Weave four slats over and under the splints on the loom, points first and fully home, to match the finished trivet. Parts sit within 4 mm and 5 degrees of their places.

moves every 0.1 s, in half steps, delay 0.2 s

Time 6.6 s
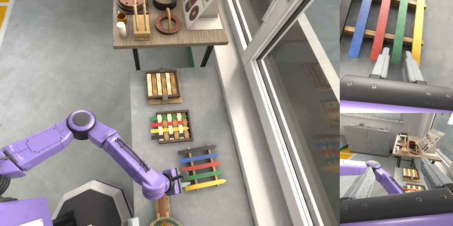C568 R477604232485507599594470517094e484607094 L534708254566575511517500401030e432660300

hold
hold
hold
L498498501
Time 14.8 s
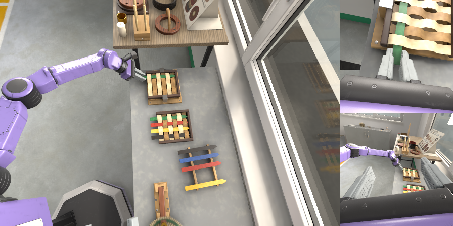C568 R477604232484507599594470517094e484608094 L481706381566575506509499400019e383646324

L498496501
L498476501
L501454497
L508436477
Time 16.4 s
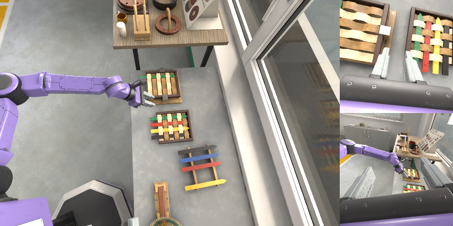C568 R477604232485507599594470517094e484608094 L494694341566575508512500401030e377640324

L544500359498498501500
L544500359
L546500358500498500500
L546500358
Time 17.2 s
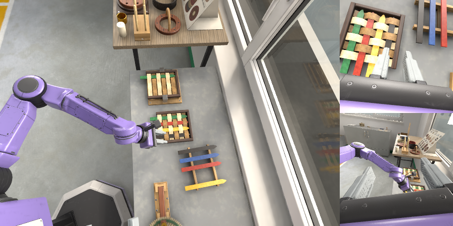C568 R477604232485507599594470517094e484607094 L509695294566575509514500401030e397642323

L541500373
L532500395
L525498420
L514498452
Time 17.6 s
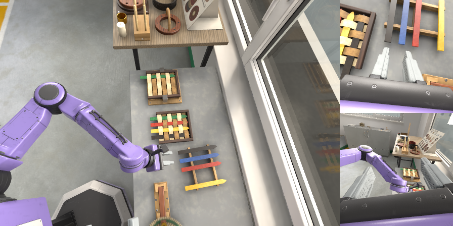C568 R477604232485507599594470517094e484607094 L516695272565575510515500401030e414643317

hold
hold
hold
hold
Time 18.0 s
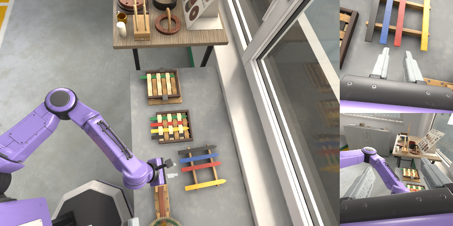C568 R477604232485507599594470517094e484607094 L519695262565575510516500401030e422643313

L515512501
L531526503500498500500
L548542507
L557552508
L554554507502498499500
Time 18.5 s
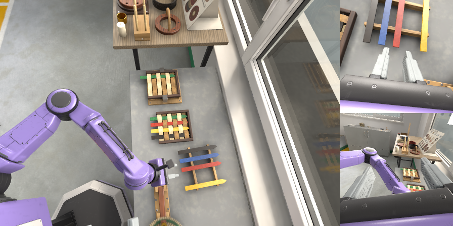C568 R477604232485507599594470517094e484607094 L521696262565575510516500401030e423644312

L546554508
L534546506
L526538505499500498500
L516524502
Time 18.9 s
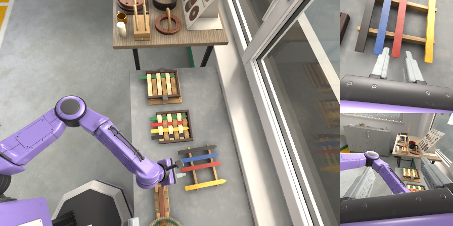C568 R477604232485507599594470517094e484607094 L529704263565575511517500401030e428648307

hold
hold
L500500500500500500470
hold
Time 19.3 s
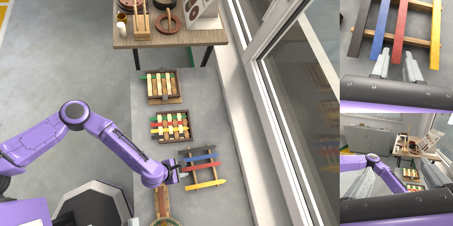C568 R477604232485507599594470517094e484607094 L533709264566575511517500401030e430651305

hold
hold
L500498500
L500488500
L500476500
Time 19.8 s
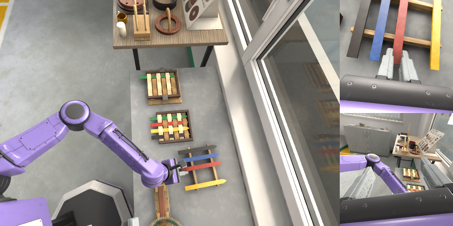C568 R477604232485507599594470517094e484607094 L533709264566575511517500401017e430651305

L500460500
L500448500
L500444500
L500446500
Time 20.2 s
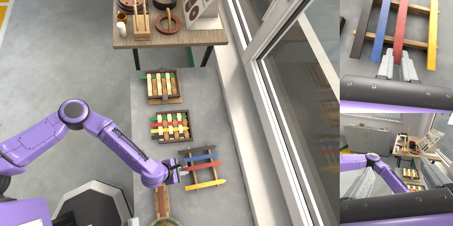C568 R477604232485507599594470517094e484607094 L533705264566575511517500401017e430649306

L500462500
hold
hold
hold
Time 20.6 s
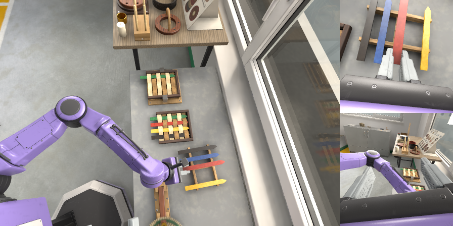C568 R477604232485507599594470517094e484607094 L533698264566575511517500401017e430645307

hold
L483500517
L466500539e457504534
L440498566e430504551
L423498588500502500500
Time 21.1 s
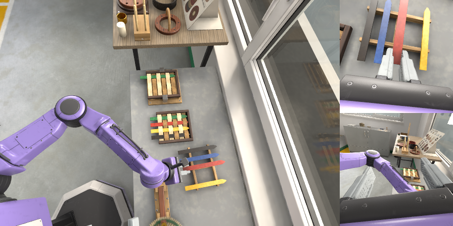C568 R477604232485507599594470517094e484607094 L533697264565575511517500401017e429644307

L409496602
L403498609
L399498610500502500500
L400498612
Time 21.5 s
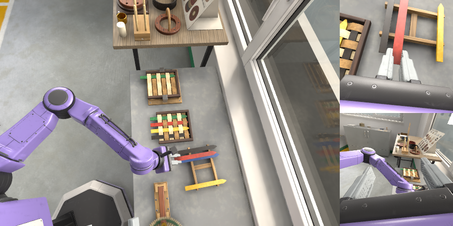C568 R477604232485507599594470517094e484608094 L524697274566574511516500401017e416644316

L398498613500502500500
L398498613
L398500613501502502500
L398498613
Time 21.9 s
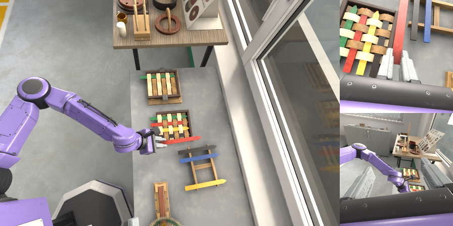C568 R477604232484507599594470517094e484608094 L506696293566574510515500401017e395643323

L400498612498502501500
L400498612498502501500
L400498612500502500500
L400498612500502500500
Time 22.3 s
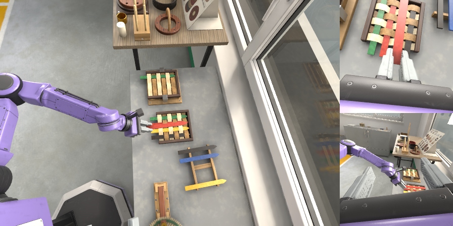C568 R477604232484507599594470517094e484608094 L490696311566575510514500401017e374640324

L400498612500502500500
L400498612500502500500
L400498612500502500500
Re500500500 L400498612e438490466
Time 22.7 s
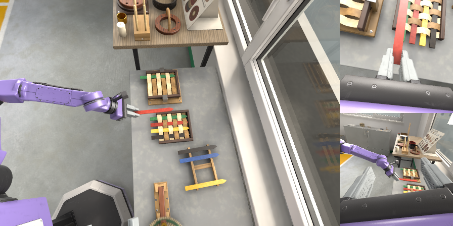C568 R477604232484507599594470517094e484608094 L475696329566575509513500401017e356639319

L400496612500502500500
L398498613
L400498612500502500500
L405504608
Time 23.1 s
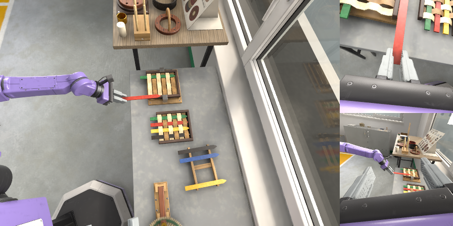C568 R477604232485507599594470517094e484608094 L461696344566575508512500401017e345638314

L420522593500502500500
L440542573502502499500
L466554545
L487554527
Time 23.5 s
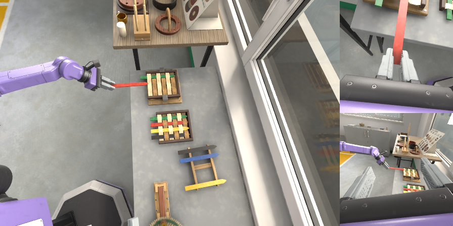C568 R477604232485507599594470517094e484608094 L444696363566575507511499401017e341638311

L496540512
hold
hold
hold
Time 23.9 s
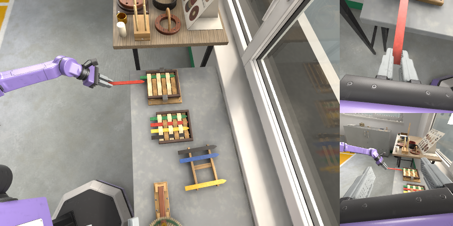C568 R477604232485507599594470517094e484608094 L440704369566574507510500401017e343639312

hold
L508502499
L517502500498502501500
L527502503
L533500502
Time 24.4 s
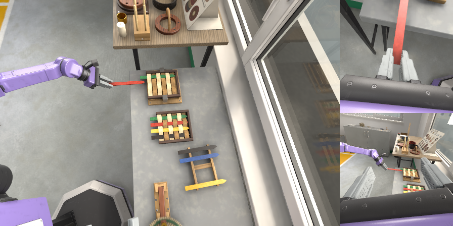C568 R477604232485507599594470517094e484608094 L440706369566575507510500401017e343639313

L538502504
L542504503
L546504503
L549502505
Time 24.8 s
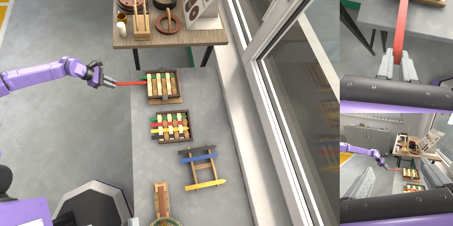C568 R477604232485507599594470517094e484608094 L444706370566575506510499400017e347639315

L558500505
L569498507
L583498509
L592498510
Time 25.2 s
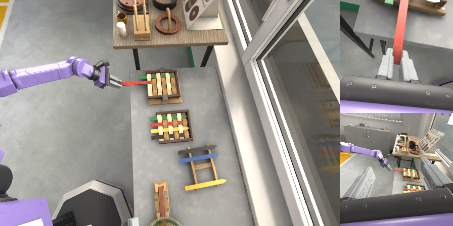C568 R477604232485507599594470517094e484608094 L452706370566575506510499400017e353640318

L597498507
L595498508
L588498506e578510513
L578500506
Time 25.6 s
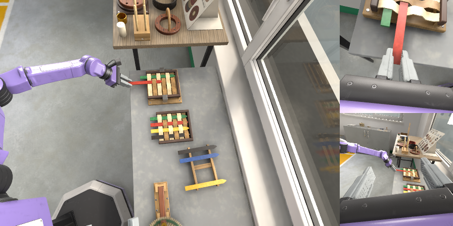C568 R477604232485507599594470517094e484608094 L464706372566575506509499400017e364640322

L562500506
L546500503
L529500502
hold
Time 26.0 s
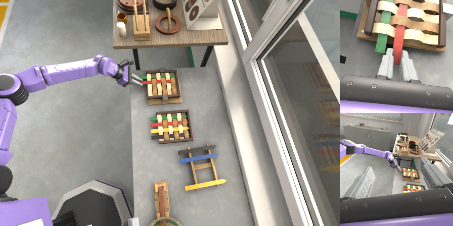C568 R477604232485507599594470517094e484608094 L478706373566575506510499400017e376641324

hold
L504500500
hold
hold
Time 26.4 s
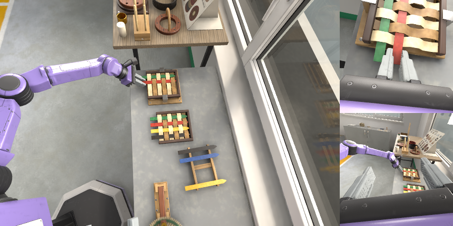C568 R477604232485507599594470517094e484608094 L482706373566575506510499400017e379641324

L504500500500500500510
L504500500502500499504
hold
L500502500
L497496499
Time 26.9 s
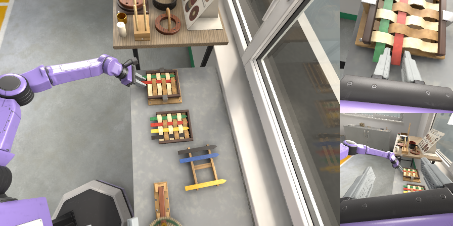C568 R477604232485507599594470517094e484608094 L482706373566575506509499400026e380641324

L497476499
L501454497
L507434480
L514432454
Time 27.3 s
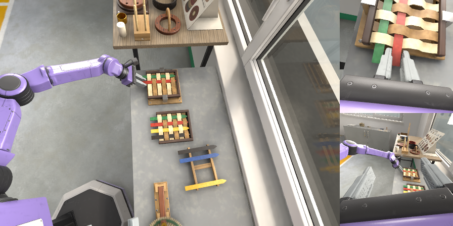C568 R477604232485507599594470517094e484608094 L482705373566575506509500400021e379641324

L525448420500498500500
L535470390
L540488371
L545496360500498500509
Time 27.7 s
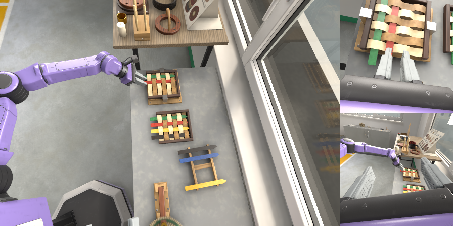C568 R477604232485507599594470517094e484608094 L484696368566575507510500400021e376638324

L544500359
L543500357498498501500
L543500357
L545500356498498501500
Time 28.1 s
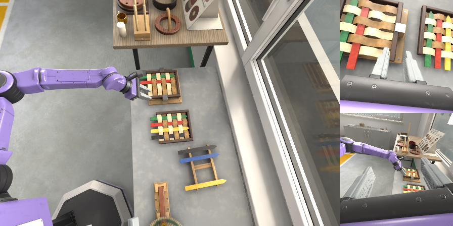C568 R477604232485507599594470517094e484608094 L490694350566575508511500401030e374637324

L544500359
L546500358499498498500e555500502
L544500359499498498500
L543500357499498498500
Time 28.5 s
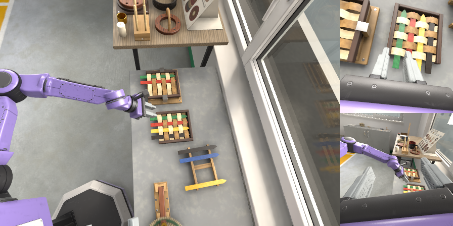C568 R477604232485507599594470517094e484608094 L497695325565575508512500401030e380635324

L543500357
L543500357500498500500
L544500359
L544500359500498500500
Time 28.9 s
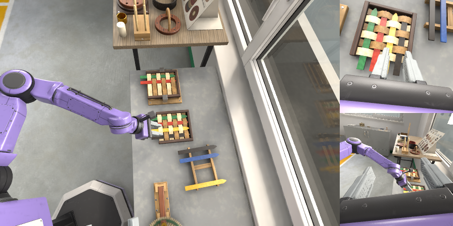C568 R477604232485507599594470517094e484608094 L504695305566575508513500401030e391635324

L544500359
L544500359499496498500
L544500359e612500446
L544500359e612502435
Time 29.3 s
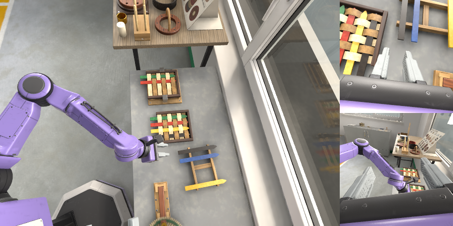C568 R477604232485507599594470517094e484607094 L511695283565575509514500401030e407634320

L541500362500498500500e607502428
L538500372e598500426
L532500393e577502434
L524500418e555502449
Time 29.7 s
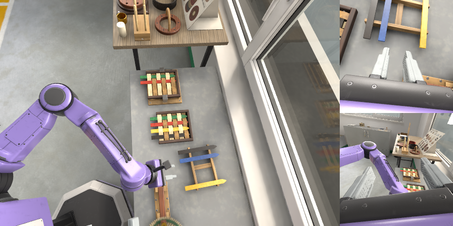C568 R477604232485507599594470517094e484608094 L518695261566575510516499401030e425634311

L513498450e534504465
hold
hold
hold
